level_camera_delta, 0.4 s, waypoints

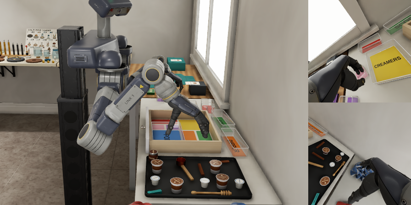R 116 462 1041, 0 100 0, 100 0 2, 96, tips 15 -12 123, 21 106 124, 4 106 125, -13 107 122, -28 104 102. L 153 653 2088, 2 100 1, -97 2 -24, 16, tips 15 -31 124, 24 -62 125, 7 -62 125, -10 -40 66, -22 -39 60. Base. Camera 1531, 1 33 94, 100 -2 0

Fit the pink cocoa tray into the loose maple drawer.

R500500500 L508506540499481503500t500500500i500500500m500500500r500500500l500500500 B500500500
